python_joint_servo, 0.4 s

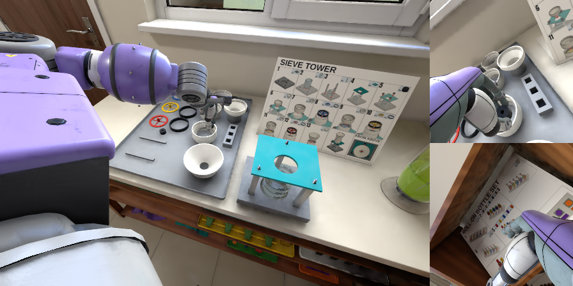R joints -38 16 4 130 66 41 43, 264 -315 94, 98 21 0, 21 -98 0, 96, tips 15 -12 123, 21 106 124, 4 106 125, -13 107 122. L joints 95 91 -80 126 45 -71 84, 431 419 120, 0 -1 -100, -78 -63 1, 19, tips 15 -29 124, 24 -63 125, 6 -64 125, -10 -42 57. Torso joints 398. Base. Head 50 46. Camera 149 61 499, 45 53 -72, 76 -65 0
right.servo_j([-0.659, 0.274, 0.078, 2.268, 1.159, 0.716, 0.750])
right.gripper.move(0.096)
right.move_thumb(0.015, -0.012, 0.123)
right.move_index(0.021, 0.106, 0.124)
right.move_middle(0.004, 0.106, 0.125)
right.move_ring(-0.013, 0.107, 0.122)
left.servo_j([1.665, 1.593, -1.398, 2.191, 0.792, -1.244, 1.464])
left.gripper.move(0.019)
left.move_thumb(0.015, -0.029, 0.124)
left.move_index(0.024, -0.063, 0.125)
left.move_middle(0.006, -0.064, 0.125)
left.move_ring(-0.010, -0.042, 0.057)
torso.move(0.398)
base.move(0.000, 0.000, 0.000)
head.move(0.869, 0.809)

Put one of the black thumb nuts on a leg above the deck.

right.servo_j([-0.657, 0.275, 0.075, 2.260, 1.156, 0.718, 0.754])
left.servo_j([1.811, 1.196, -1.359, 2.056, 0.841, -1.697, 1.708])
left.gripper.move(0.005)
left.move_thumb(0.016, -0.039, 0.121)
left.move_index(0.023, -0.060, 0.124)
left.move_middle(0.006, -0.059, 0.123)
left.move_ring(-0.010, -0.042, 0.056)
torso.move(0.400)
